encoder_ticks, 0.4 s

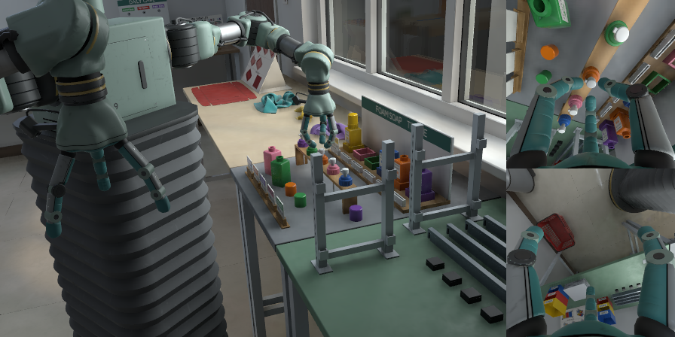R joints 99 55 -81 112 -125 130 102, 437 -284 334, 0 0 -100, 0 100 0, 142, tips 0 -82 147, 71 41 147, -71 41 147. L joints 91 106 -109 118 -125 88 101, 235 542 129, 0 0 -100, -39 92 0, 28, tips 0 22 147, 19 -10 147, -19 -11 147. Torso joints 426. Base. Camera 1024 -613 620, -63 68 -37, 76 65 -9
3179,2677,1127,3324,622,3525,3206,142,0,-82,147,71,41,147,-71,41,147,3079,3253,806,3395,625,3047,3195,28,0,22,147,19,-10,147,-19,-11,147,426,0,0,2048

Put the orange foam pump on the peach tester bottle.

3179,2677,1127,3324,622,3525,3206,142,0,-82,147,71,41,147,-71,41,147,3073,3224,723,3362,634,2942,3286,45,0,31,147,26,-15,147,-27,-16,147,426,0,0,2048
